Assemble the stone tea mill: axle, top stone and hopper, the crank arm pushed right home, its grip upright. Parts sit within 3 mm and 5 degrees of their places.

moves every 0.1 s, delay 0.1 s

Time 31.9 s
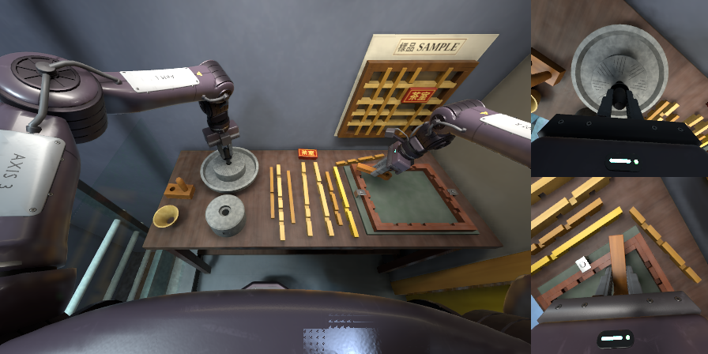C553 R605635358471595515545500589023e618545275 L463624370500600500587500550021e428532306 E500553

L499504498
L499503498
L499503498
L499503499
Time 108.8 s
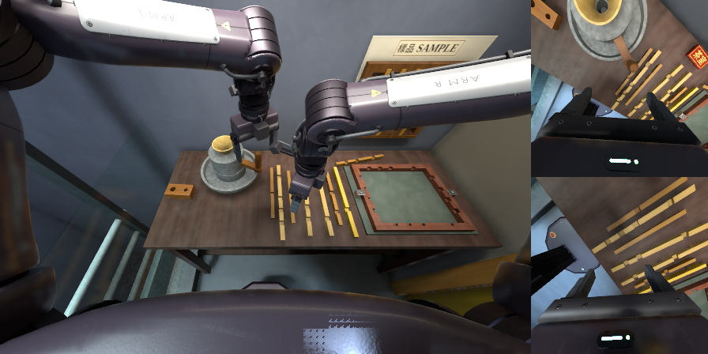C553 R525612317500600500544500590090e590517293 L493594344500600500587500550099e436507297 E500553

done
